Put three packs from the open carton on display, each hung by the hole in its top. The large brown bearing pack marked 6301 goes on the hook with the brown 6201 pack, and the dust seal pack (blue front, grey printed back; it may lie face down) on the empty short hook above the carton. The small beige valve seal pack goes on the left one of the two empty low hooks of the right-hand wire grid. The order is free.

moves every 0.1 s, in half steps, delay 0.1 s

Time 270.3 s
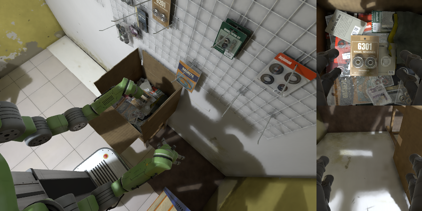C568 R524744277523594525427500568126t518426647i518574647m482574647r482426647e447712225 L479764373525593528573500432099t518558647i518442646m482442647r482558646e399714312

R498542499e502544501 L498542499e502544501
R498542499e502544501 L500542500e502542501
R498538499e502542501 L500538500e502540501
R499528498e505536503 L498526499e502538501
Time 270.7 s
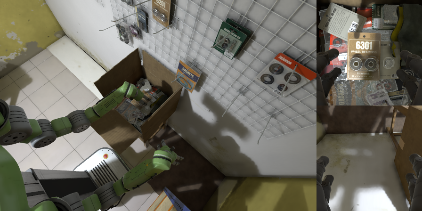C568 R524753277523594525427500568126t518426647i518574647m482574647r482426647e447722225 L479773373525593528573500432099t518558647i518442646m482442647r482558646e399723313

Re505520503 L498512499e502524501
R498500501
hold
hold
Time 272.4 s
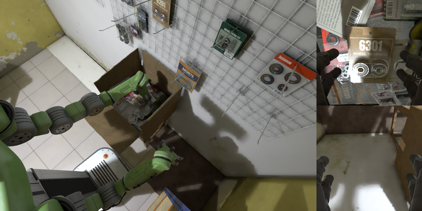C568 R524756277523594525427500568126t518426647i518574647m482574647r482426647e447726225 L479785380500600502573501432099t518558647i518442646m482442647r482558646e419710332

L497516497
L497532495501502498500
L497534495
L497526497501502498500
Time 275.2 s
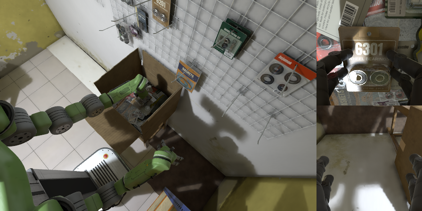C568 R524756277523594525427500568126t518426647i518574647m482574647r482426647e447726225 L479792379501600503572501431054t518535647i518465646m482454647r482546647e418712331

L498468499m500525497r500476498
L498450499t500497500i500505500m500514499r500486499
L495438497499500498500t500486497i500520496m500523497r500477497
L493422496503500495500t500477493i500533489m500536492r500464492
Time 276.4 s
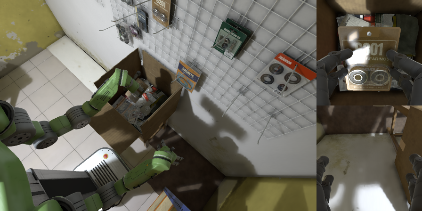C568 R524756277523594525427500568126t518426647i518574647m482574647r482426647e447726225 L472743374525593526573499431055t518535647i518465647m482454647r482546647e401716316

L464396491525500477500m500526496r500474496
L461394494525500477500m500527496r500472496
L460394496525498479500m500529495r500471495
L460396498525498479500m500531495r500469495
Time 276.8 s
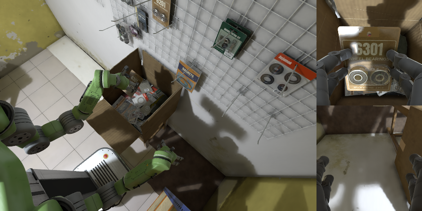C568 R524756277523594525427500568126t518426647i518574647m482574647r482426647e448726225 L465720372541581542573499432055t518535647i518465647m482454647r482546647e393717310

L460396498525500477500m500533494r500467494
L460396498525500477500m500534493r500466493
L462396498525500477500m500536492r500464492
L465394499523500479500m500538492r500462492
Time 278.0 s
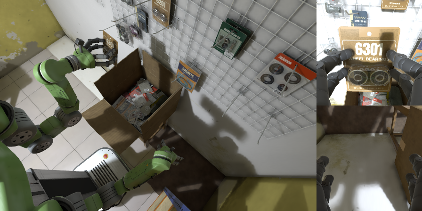C568 R524756277523594525427500568126t518426647i518574647m482574647r482426647e448727225 L448650374565530570573499432055t518535647i518464647m482455647r482545647e393707316

L480392503519500485500
L480394503516500483500
L482400503516500483500
L485414504515500486500
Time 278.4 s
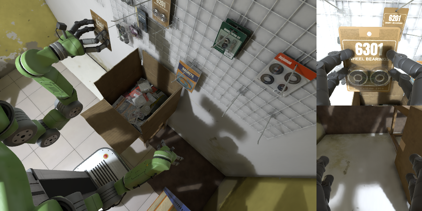C568 R524756277523594525427500568126t518426647i518574647m482574647r482426647e448727225 L444627376568514572573499432055t518535647i518464647m482455647r482545647e397696324

L486426504513500488500
L488438501510500491500
L491452498508500492500
L493474498
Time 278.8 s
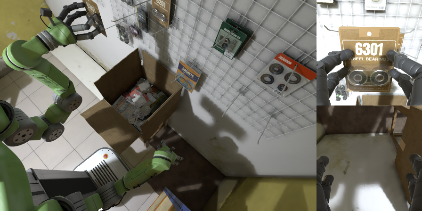C568 R524756277523594525427500568126t518426647i518574647m482574647r482426647e448727225 L442612377568503573573499432055t518535647i518464647m482455647r482545647e398688330

L495490497
L498498499502500499500
hold
hold
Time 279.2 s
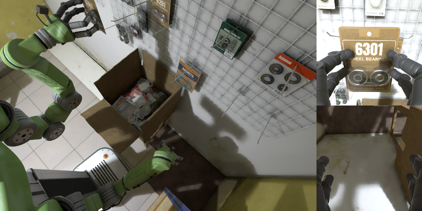C568 R524756277523594525427500568126t518426647i518574647m482574647r482426647e448727225 L442610377568500573573499432055t518535647i518464647m482455647r482545647e398686331

L501498496
L514498490495500505500e522486496
Re500498500 L529500484488500509500e534470489
L547498473485500514500
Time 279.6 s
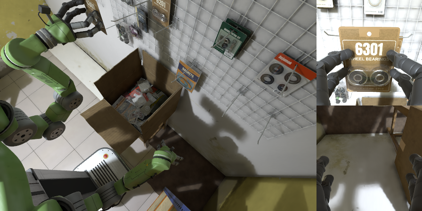C568 R523755277524594525427500568126t518426647i518574647m482574647r482426647e448726225 L444610376568504573573500432055t518535647i518464647m482455647r482545647e400685330

L559498464484500517500
L563496456482500517500
L562498459482500517500
L555498465486500516500
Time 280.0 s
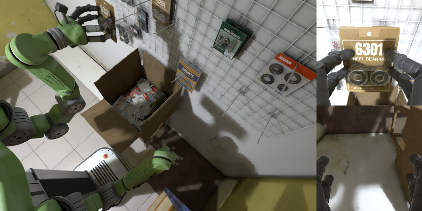C568 R524756277523594525427500568126t518426647i518574647m482574647r482426647e447726225 L457611369567521571573499432055t518535647i518464647m482455647r482545647e408675322

L544498470487500514500
Re502502501 L533498477490500511500e529468484
L525498483493500506500
L512498491497500503500
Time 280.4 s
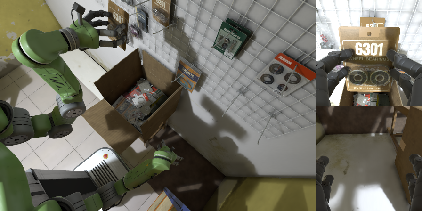C568 R524756277523594525427500568126t518426647i518574647m482574647r482426647e447726225 L466611363564534569573501432055t518535647i518464647m482455647r482545647e414666314

R498498499
hold
hold
hold
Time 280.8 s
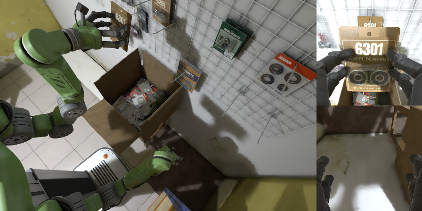C568 R524756277523594525427500568126t518426647i518574647m482574647r482426647e447727225 L467611363563535569573501432055t518535647i518464647m482455647r482545647e416664313

hold
hold
hold
L502494508
L508492516
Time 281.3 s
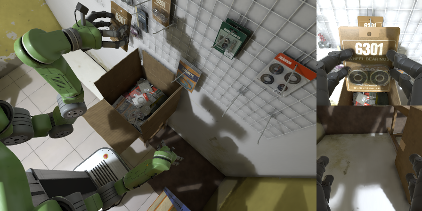C568 R524756277523594525427500568126t518426647i518574647m482574647r482426647e447727225 L468611363563535569573501432055t518535647i518464647m482455647r482545647e416665314

L513490519
L513490517
L512494513
L511498511
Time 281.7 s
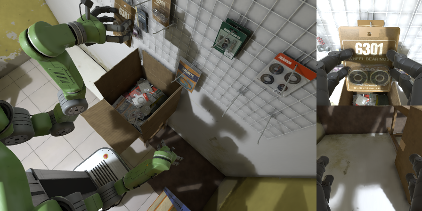C568 R524756277523594525427500568126t518426647i518574647m482574647r482426647e447727225 L471610367563536569573501432055t518535647i518464647m482455647r482545647e417662316

L508500508
L504504507
L504506507
L504506507
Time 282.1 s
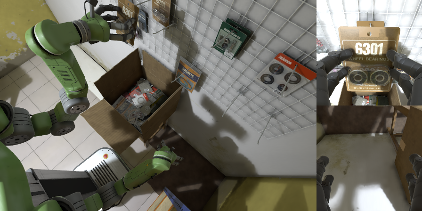C568 R524756277523594525427500568126t518426647i518574647m482574647r482426647e447727225 L473610369563535569573501432055t518535647i518464647m482455647r482545647e418663318

L504508507498500501500
L507510511
hold
hold
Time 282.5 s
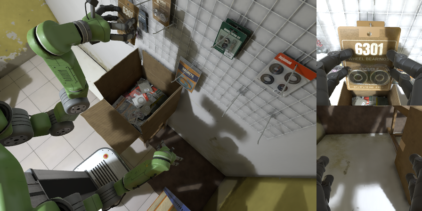C568 R523755276524594525427500568126t518426647i518574647m482574647r482426647e447727225 L473611369564535569573500432055t519535646i518464646m482455647r482545647e419664318

hold
hold
Li500500501
hold
L503504505t500500501
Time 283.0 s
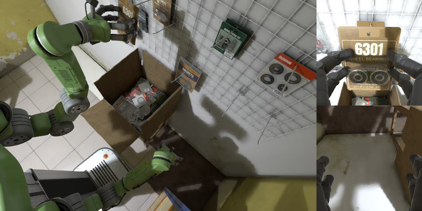C568 R523756277523594525427500568126t518426647i518574647m482574647r482426647e448727225 L473611370564534569573500432055t519535646i518464646m482455647r482545647e419664319

L501500502495502505500
L499496496
L496494491i500500501
L497496490t500501501
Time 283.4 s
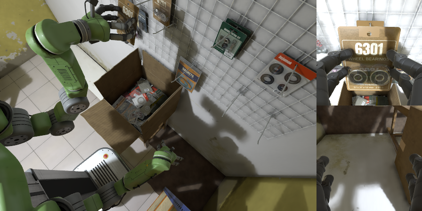C568 R524756277523594525427500568126t518426647i518574647m482574647r482426647e448727225 L473610369564536568573501431055t519535647i518464646m482455647r482545647e418663318

L496496493
L497498495t500500499
L498500499i500500499
R498498499 L501502504
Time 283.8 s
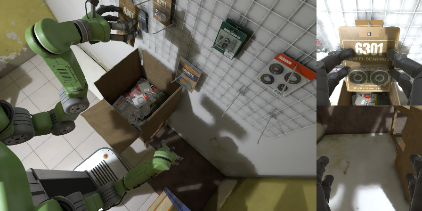C568 R524756277523594525427500568126t518426647i518574647m482574647r482426647e447727225 L474610368564537568573501431056t519536647i518464647m482455647r482545647e418662317

L504504507
L504506507
L503506505
L501502502
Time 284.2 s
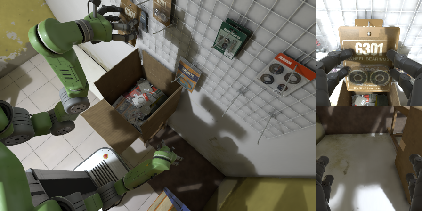C568 R524756277523594525427500568126t518426647i518574647m482574647r482426647e447727225 L475611369564537568573501431055t519536646i518464646m482455647r482545647e419663318

L498500501
hold
hold
hold
hold
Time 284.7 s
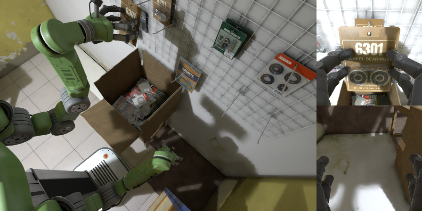C568 R524756277523594525427500568126t518426647i518574647m482574647r482426647e447727225 L475612370564537568573501431055t519536646i518464646m482455647r482545647e419663318

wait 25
L501504504505498497500
L504510507508498492500
L507512511510500491500
L507510513510500491500
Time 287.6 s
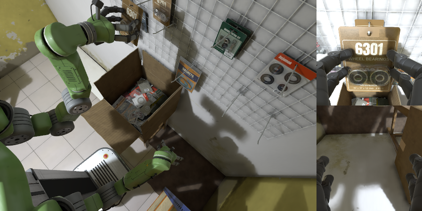C568 R524756277523594525427500568126t518426647i518574647m482574647r482426647e447727225 L476613371564533569573501432055t519536646i518464646m482455647r482545647e420667319

L509510512510500491500
L509508512510500491500
L509506512508500492500
L509504512508500492500
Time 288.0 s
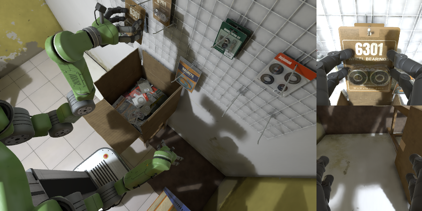C568 R524756277523594525427500568126t518426647i518574647m482574647r482426647e447727225 L479615374566524571573501432055t519536646i518464646m482455647r482545647e421674320

L509506512509500494500
L510506514509500494500
L510506514506500492500
L509506512506500492500
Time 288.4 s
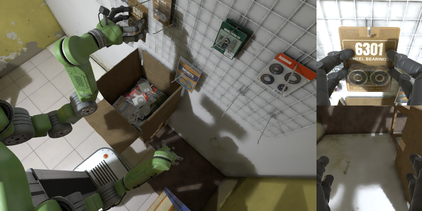C568 R524756277523594525427500568126t518426647i518574647m482574647r482426647e447727225 L482617377567516573573501432055t519536646i518464646m482455647r482545647e421680321

L509504512508500492500
L509504510509500494500
L503502505
hold
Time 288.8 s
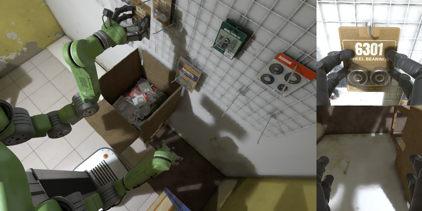C568 R524756277523594525427500568126t518426647i518574647m482574647r482426647e447727225 L484618380568509573573501432055t519536646i518464646m482455647r482545647e421685322

hold
hold
L498498499
hold
L498498501
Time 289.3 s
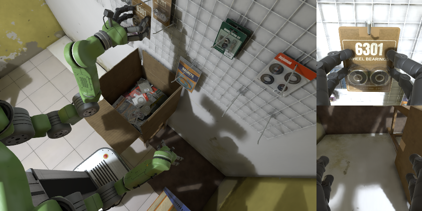C568 R524756277523594525427500568126t518426647i518574647m482574647r482426647e447727225 L485618380568509573573501432055t519536646i518464646m482455647r482545647e421685322

hold
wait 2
Lt500505500i500495500m500543489r500457489
L495498497t500511500i500489500m500538491r500462491
L480498480t500515500i500485500m500533494r500468494
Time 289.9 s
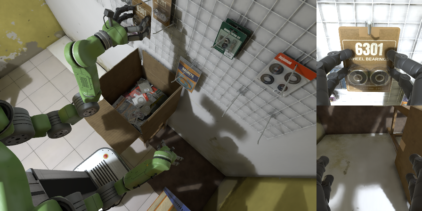C568 R524756277523594525427500568126t518426647i518574647m482574647r482426647e447727225 L485618380568509573573501432057t519537646i518463646m482455647r482545647e421685322

L463500460t500503500i500496500m500539491r500461491
L445508442496498499500t500504500i500496500m500534493r500466493
L439524435489498499500m500533494r500467494
L453556446478496495500t500508500i500492500m500527496r500473496
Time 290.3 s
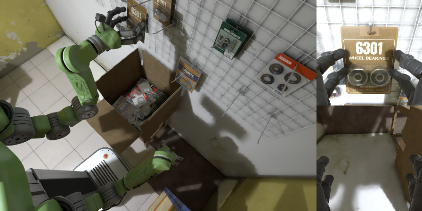C568 R524756277523594525427500568126t518426647i518574647m482574647r482426647e447726225 L478616373567507574574500433078t519547646i518453646m482455647r482545647e420687318

L469582463467492492500t500501500i500499500m500531495r500469495
L475580476462490489500t500501500i500498500m500492501r500505501
L483580484462490489500t500493500i500507500m500480503r500520503
L486578487463490491500t500498500i500501500m500472503r500528503
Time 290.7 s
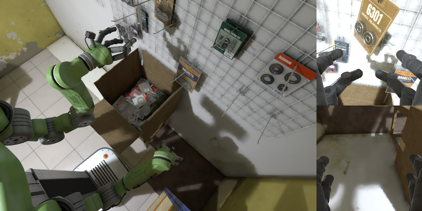C568 R523756277523594525427500568126t518426647i518574647m482574647r482426647e447727225 L470631364565518574576482438086t519551646i518449647m482479644r482520644e415695312

L488576485462490489500t500495500i500505500m500486501r500515501
L486576485464490489500t500499500i500501500m500492500r500509500
L486578487464490489500t500496500i500503500m500500499r500501500
L487578489464490489500t500497500i500504500m500504500r500496500
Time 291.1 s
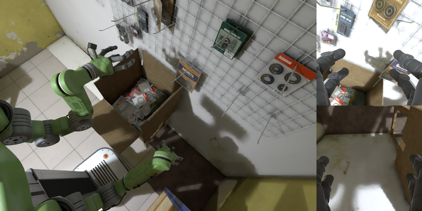C568 R524756277523594525427500568126t518426647i518574647m482574647r482426647e448727225 L468648361562532572578461451077t519546646i518453647m482455647r482545647e411702309

L487580491464488491500t500492500i500511500m500512499r500487499
L493582496465486493500t500497500i500504500m500503500r500497500
L496584501467482492500t500493499i500509499m500509499r500492499
L502586508469478494500t500485498i500520497m500519497r500482497e491536498
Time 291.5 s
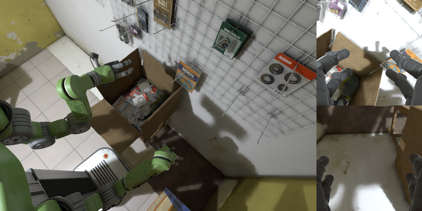C568 R524756277523594525427500568126t518426647i518574647m482574647r482426647e448727225 L465666360559545567577444470064t519540647i518460647m482462646r482537646e406710307

L506584513470476496500t500496500i500504500m500502500r500497500e496530501
Re500496500 L508584516470474497500t500497500i500504500m500502500r500497500e501526502
L508584516472472497500t500501501i500497501m500496501r500504501
L507584517474472496500m500499501r500501501
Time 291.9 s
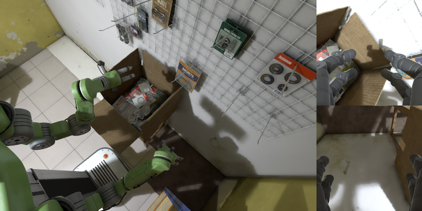C568 R524756277523594525427500568126t518426647i518574647m482574647r482426647e448727225 L467685362549558565578437497047t519533646i518470646m482470646r482530646e404717307

L507584517473472499500t500499501i500501501m500501501r500499501
L507584519473472499500t500498500i500503500m500503500r500497500
L509584518472474497500t500490498i500514497m500514497r500486497
L509588518474474496500t500496500i500504500m500504500r500496500
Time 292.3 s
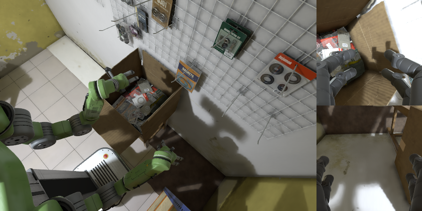C568 R524756277523594525427500568126t518426647i518574647m482574647r482426647e447726225 L468704366537570561574438526045t519531647i518470647m482470646r482530647e404721308

L509592520476472494500t500496501i500503501m500503501r500497501
L509598520480472493500t500499500i500501500m500501500r500498500
L509602520483472492500t500490497i500515496m500515496r500485496
L509604520489474490500t500498500i500503500m500502500r500497500
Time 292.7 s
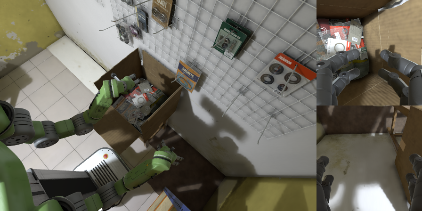C568 R524756277523594525427500568126t518426647i518574647m482574647r482426647e447726225 L471724370528579554564443551032t519525646i518477646m482477646r482523646e403727310

L511606520495474489500t500493499i500509498m500509498r500491498
L513606519499476488500t500504501i500492502m500492502r500508502
L513606519499476488500t500503501m500493502
L513606519499476488500i500492502
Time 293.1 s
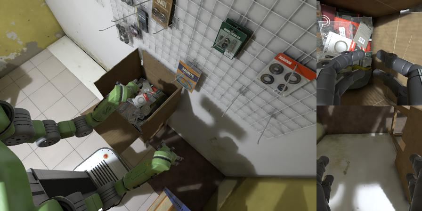C568 R524756277523594525427500568126t518426647i518574647m482574647r482426647e447726225 L473747375523581555548442566018t519519645i518485645m482484644r482515645e400735308

L513604519501476487500m500497501
L511594518501478487500
L510582514499482490500
L507566513500486492500
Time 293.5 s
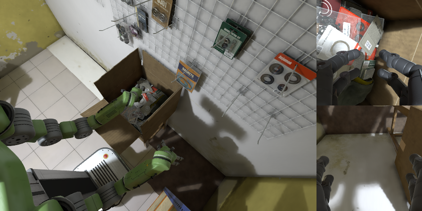C568 R524756277523594525427500568126t518426647i518574647m482574647r482426647e447726225 L476770379519579558531439573030t519523646i518477646m482477647r482523646e398739307

L504550509500490494500
L501526504501494496500
hold
hold
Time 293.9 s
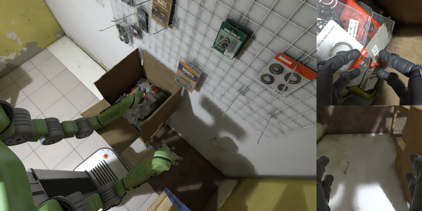C568 R524756277523594525427500568126t518426647i518574647m482574647r482426647e447726225 L478781382518579559522439576030t519523646i518477646m482477647r482523646e399740308

L501506512500504500500
L503514526500506500500
L503518534500506500500
L503520536500506500500
